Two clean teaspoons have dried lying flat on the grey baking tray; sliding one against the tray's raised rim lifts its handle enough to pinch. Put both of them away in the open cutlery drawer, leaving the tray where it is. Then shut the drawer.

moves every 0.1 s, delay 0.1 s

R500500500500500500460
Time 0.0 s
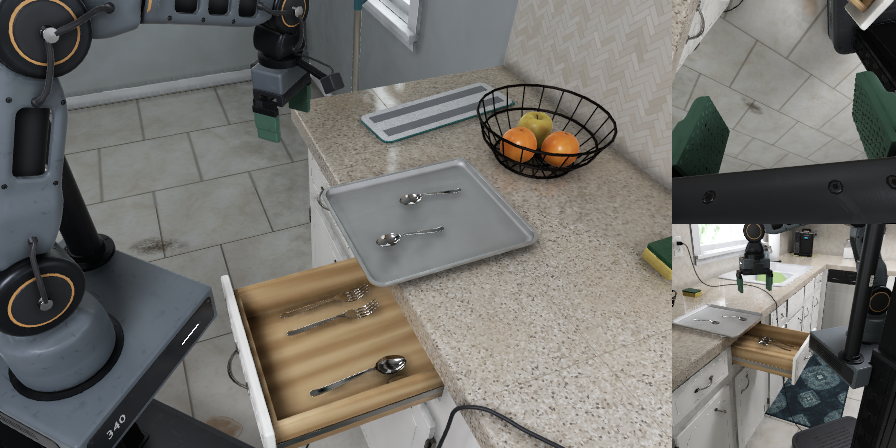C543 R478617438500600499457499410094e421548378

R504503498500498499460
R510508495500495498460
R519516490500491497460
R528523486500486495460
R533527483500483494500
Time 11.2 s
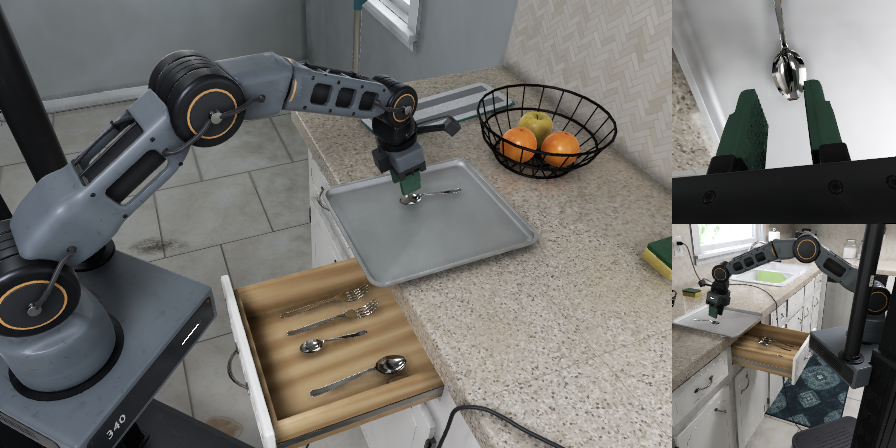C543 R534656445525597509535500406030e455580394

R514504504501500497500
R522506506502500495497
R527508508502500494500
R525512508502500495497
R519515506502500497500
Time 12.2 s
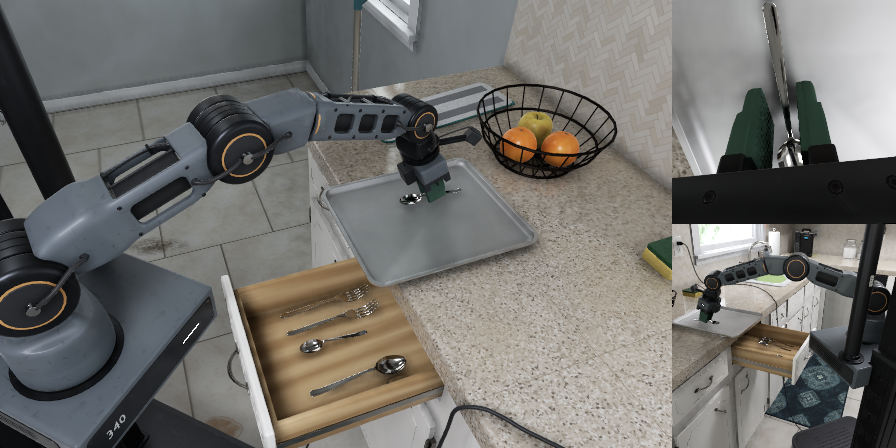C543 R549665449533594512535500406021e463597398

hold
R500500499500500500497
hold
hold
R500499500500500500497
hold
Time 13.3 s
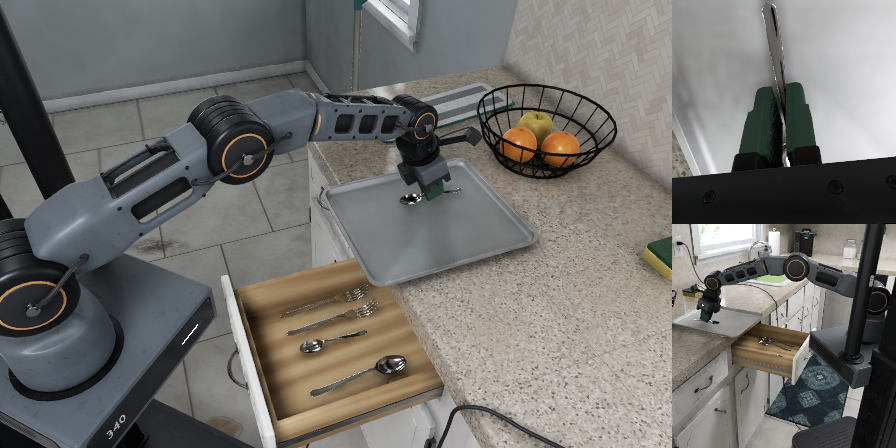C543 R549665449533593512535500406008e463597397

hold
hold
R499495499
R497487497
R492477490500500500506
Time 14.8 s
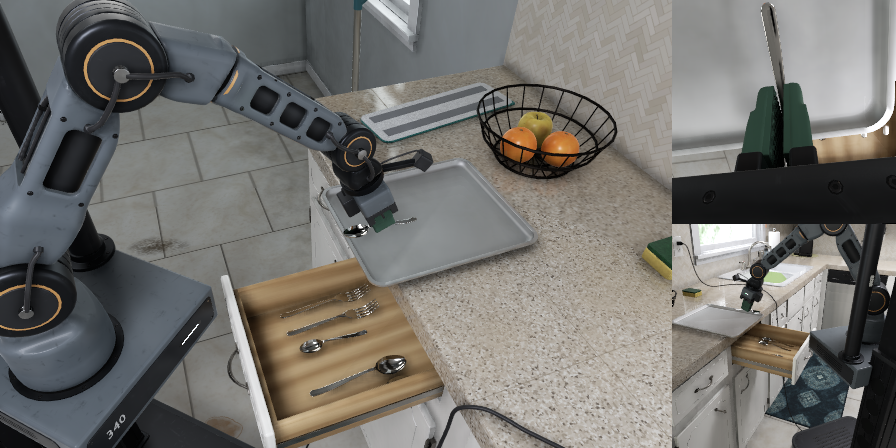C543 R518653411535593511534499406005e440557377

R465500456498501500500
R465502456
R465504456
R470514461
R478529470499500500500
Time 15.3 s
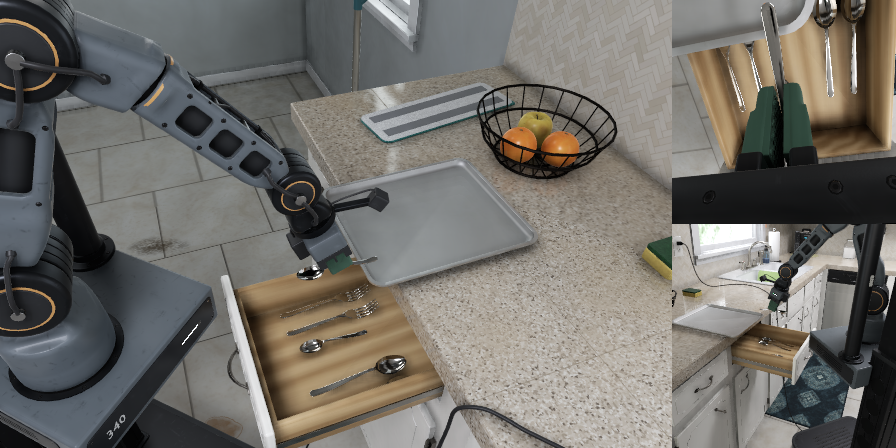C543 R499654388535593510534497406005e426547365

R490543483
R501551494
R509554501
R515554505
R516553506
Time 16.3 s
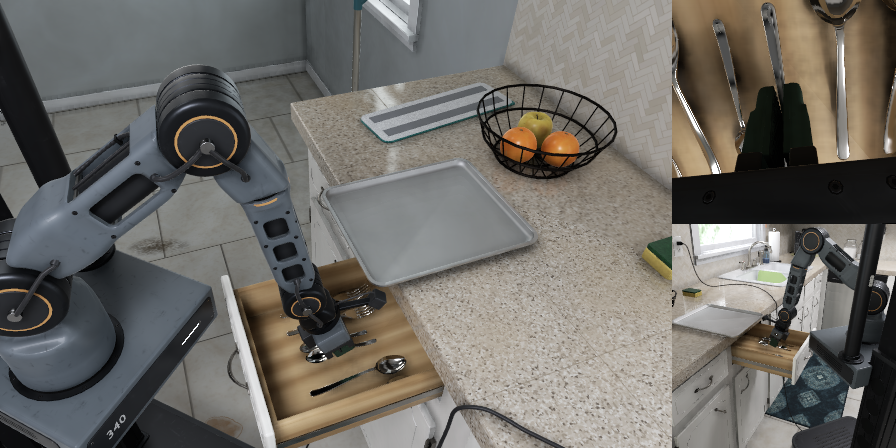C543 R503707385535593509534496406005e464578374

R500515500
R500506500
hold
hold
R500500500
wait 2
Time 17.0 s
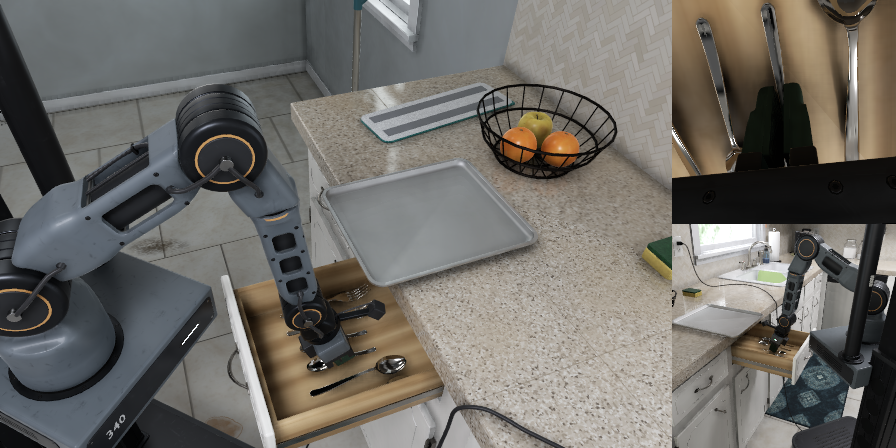C543 R503711385535593509534497406005e466581375

hold
R500500500500500500525
hold
hold
hold
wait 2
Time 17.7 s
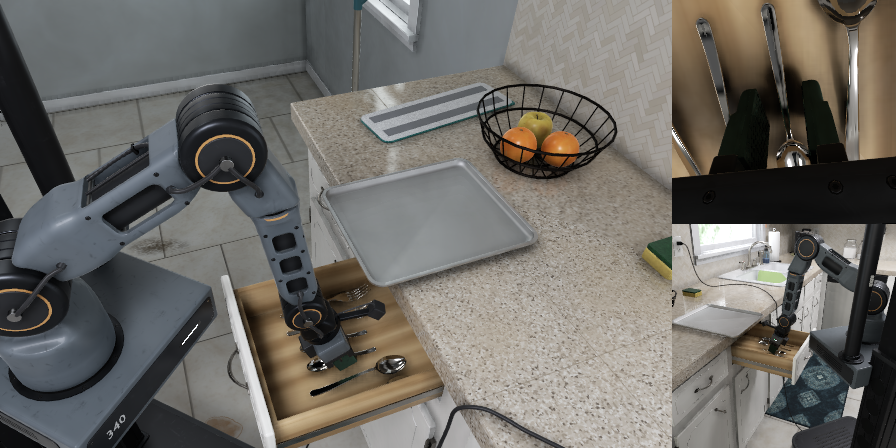C543 R503711385535593509534496406030e466581375

R500497500
R500491500500500501500
R499481500500500503500
R499466499499500505500
R499454499498500506500
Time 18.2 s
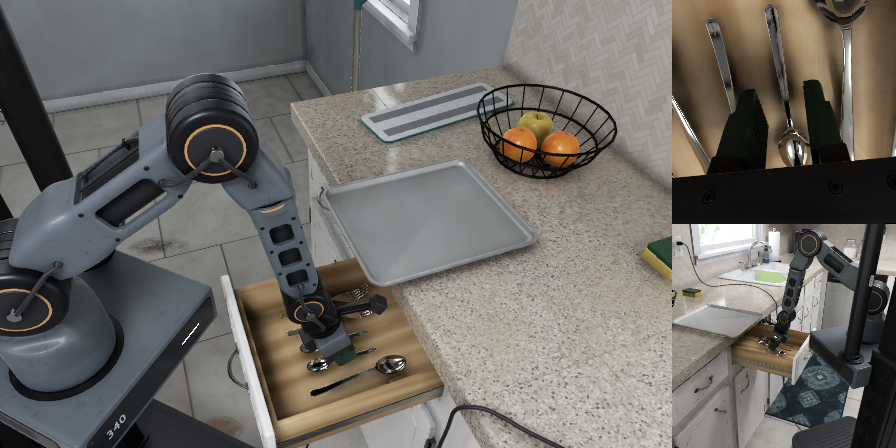C543 R503705385532594509534497406030e463578374

R497448499498500506500
R493448495498500507500
R485452485497501509500
R476463474496501511500
R467479465496500511500
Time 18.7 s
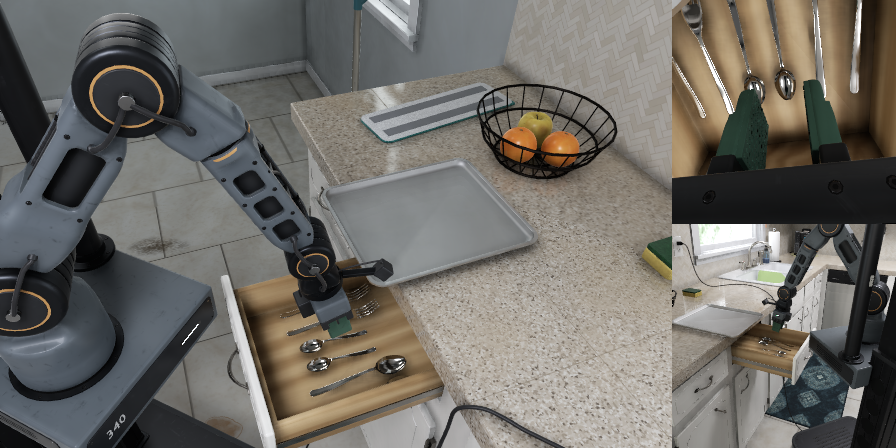C543 R498679380520598505534498406030e447559368

R462493460497500511500
R460500458498500511500
R459502457498500511500
R459502457499500511500
R459502458500500511500
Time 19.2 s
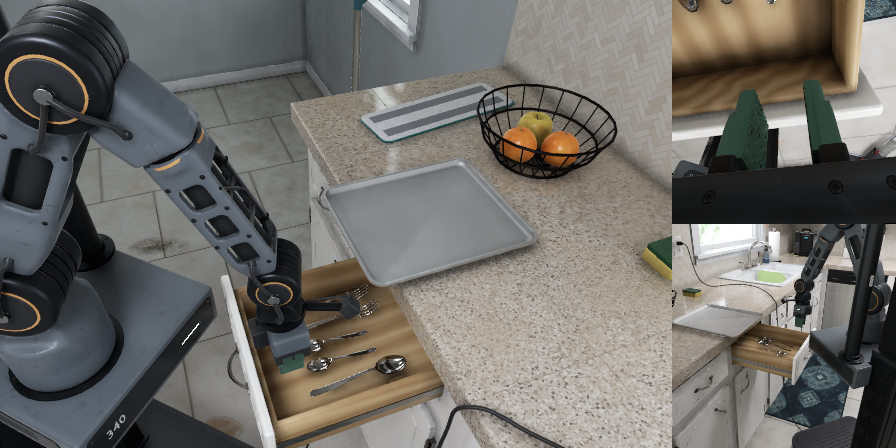C543 R478676359500600501534500406030e437552359

R459502458501500512500
R462509461502499511500
R470524468502499506500
R481537479501500500500
R496543491498501494500
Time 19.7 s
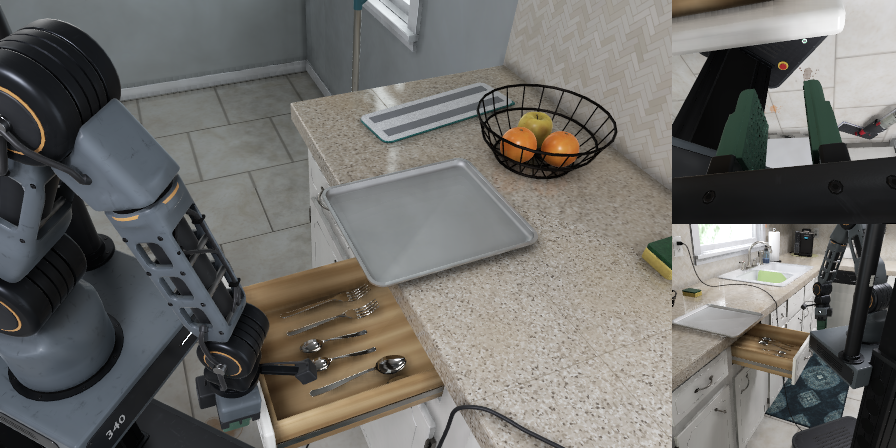C543 R459682340485599504534509406030e436552347

R508537500497501491500
R517521505497500490500
R524507508497500490500
R530502510497500488500
R536501511497499485500
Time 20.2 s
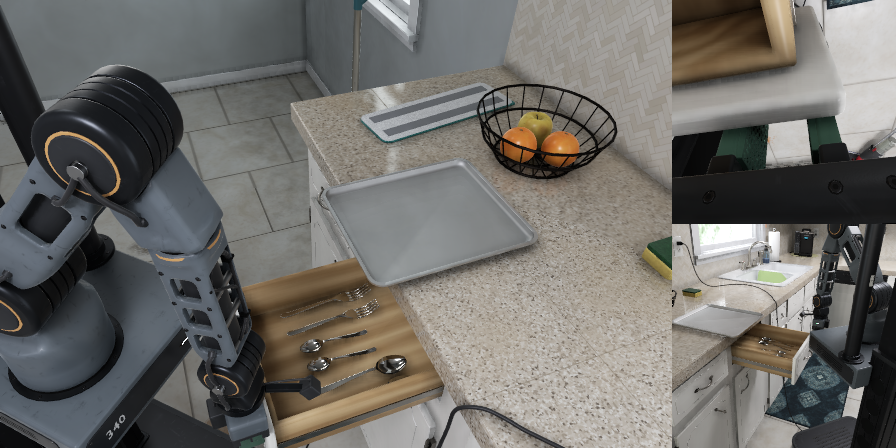C543 R466695341501600500534499406030e449561345

R542501513497499482500
R546501514498499481500
R547500515499498480500
R546501515500497481500
R547502516500497481500
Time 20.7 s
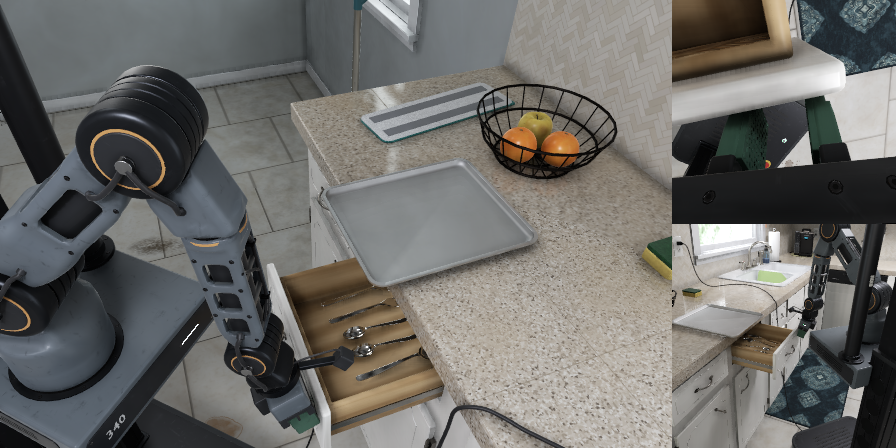C543 R489696348534594496533484407030e454564351

R549505517502497481500
R550510518505497483500
R550514518507497485500
R550516518508497486500
R547516518507497487500
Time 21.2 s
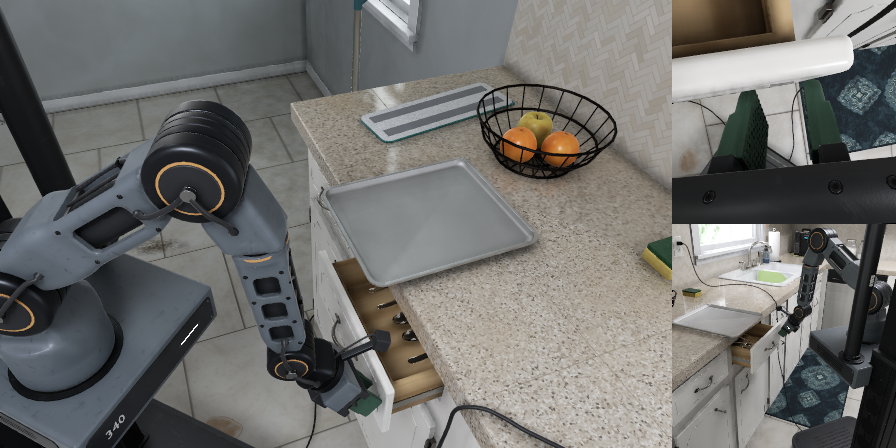C543 R515700358562578506533481407030e464576355

R540513515506497489500
R533510512504498491500
R526506509502499495500
R518502507501499498500
R513500504
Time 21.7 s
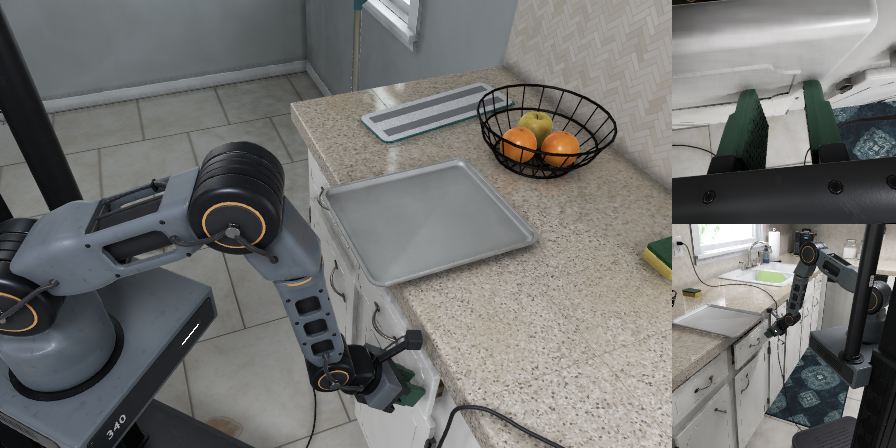C543 R533705365573567514533483407030e472589357

R509500503500500499500
R506500502
R503500501
R503500501
R503500501
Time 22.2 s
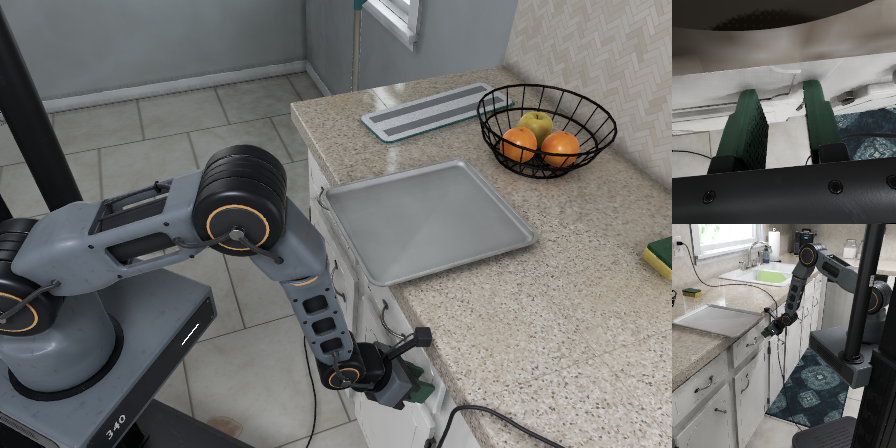C543 R537705366574566515534483407030e473591358

R503500501
R503500501
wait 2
R496498498501500500530
R488496495
R473494490
R464491486
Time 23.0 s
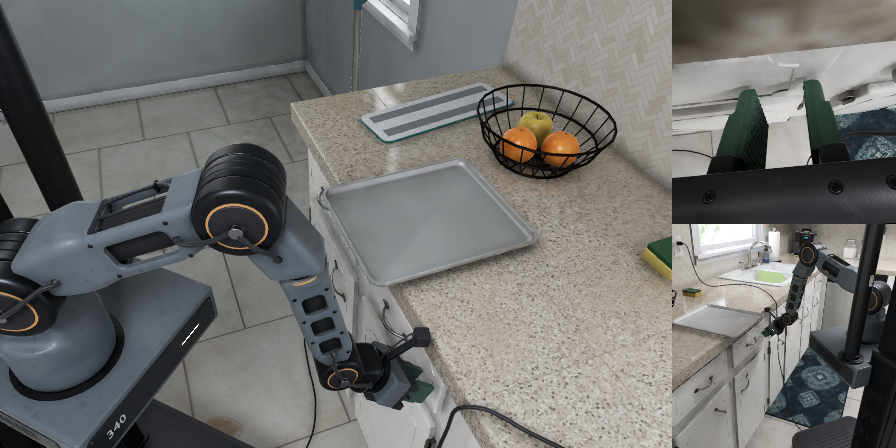C543 R535704366574566516534484407030e472590357

R460490485499500500500
R461491486
R469493489
R479495492
R490498496
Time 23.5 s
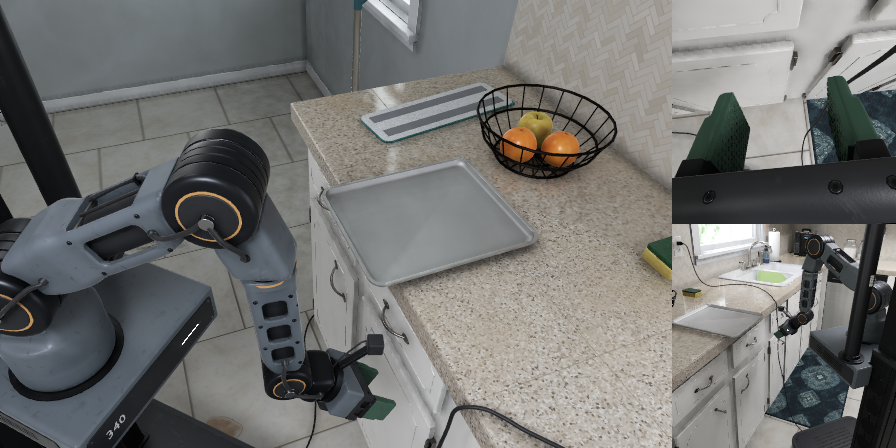C543 R516699359574566515534483407060e468582352

hold
hold
R500500500
hold
hold
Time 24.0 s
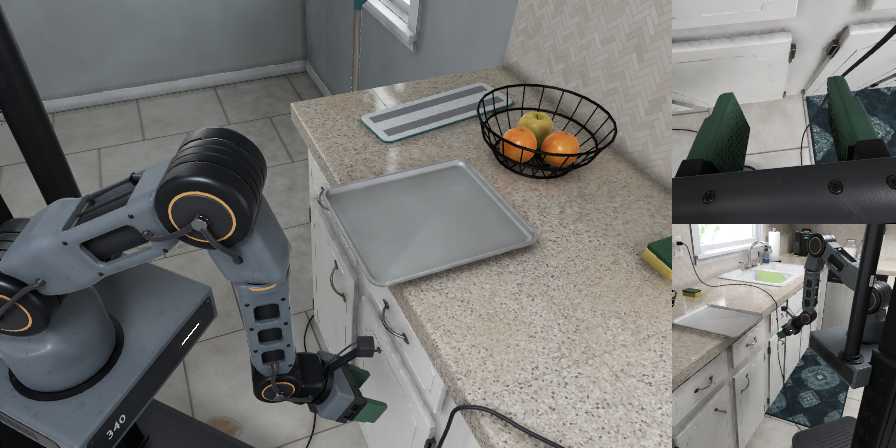C543 R513699358574566515534483407060e468581351

hold
hold
hold
hold
hold
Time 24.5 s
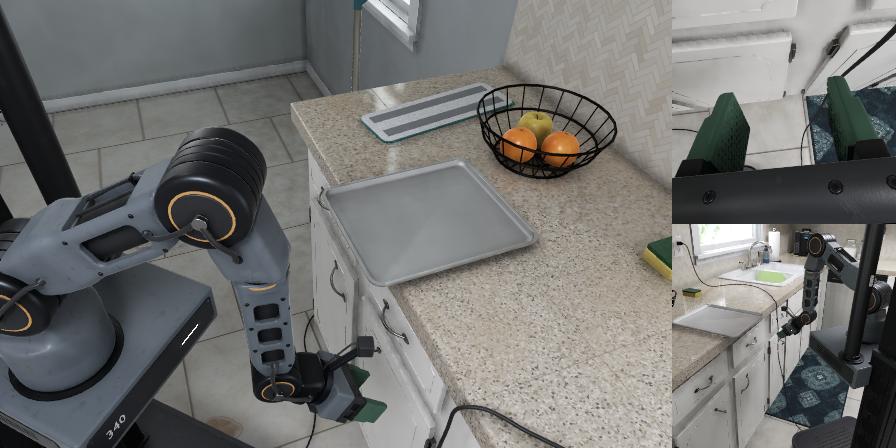C543 R513699358574566515534483407060e467581351

done
